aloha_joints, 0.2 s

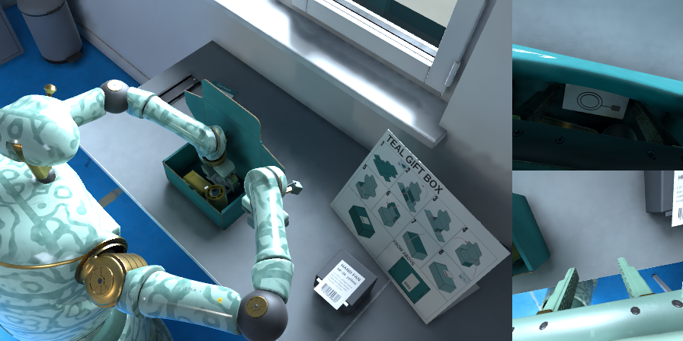R joints 140 65 -119 118 135 -104 81, 466 -319 181, -1 -1 -100, 1 -100 1, 60. L joints 98 2 -98 75 104 -92 103, 565 -41 25, 13 -1 -99, 0 -100 1, 110. Torso joints 178. Base. Camera 58 -707 1261, 40 41 -82, 71 -70 0
[1.713, 0.040, -1.710, 1.311, 1.815, -1.612, 1.793, 1.00, 2.444, 1.143, -2.080, 2.067, 2.359, -1.814, 1.414, 0.54, 0.178, 0.000, 0.000, 0.000]

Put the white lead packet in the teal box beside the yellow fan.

[1.785, 0.062, -1.690, 1.379, 1.896, -1.671, 1.847, 1.00, 2.444, 1.143, -2.080, 2.067, 2.359, -1.814, 1.415, 0.54, 0.178, 0.000, 0.000, 0.000]
